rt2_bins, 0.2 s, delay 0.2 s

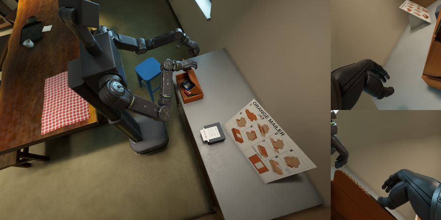R 552 -14 269, 50 1 -87, 87 2 50, 20, tips 13 23 104, 18 56 105, 3 55 105, -11 56 102, -23 58 92. L 644 179 169, 14 -10 -98, -80 57 -17, 20, tips 13 -23 105, 17 -56 105, 3 -56 105, -11 -56 102, -24 -58 92. Base. Camera 284 -682 1119, 0 45 -89, 95 -28 -14

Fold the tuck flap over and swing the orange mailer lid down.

0 110 129 115 128 128 128 187 128 128 128 128 128 128 128 128 128 128 128 128 128 128 128 129 119 126 128 127 128 192 128 128 128 128 128 128 128 128 128 128 128 128 128 128 128 128 128 128
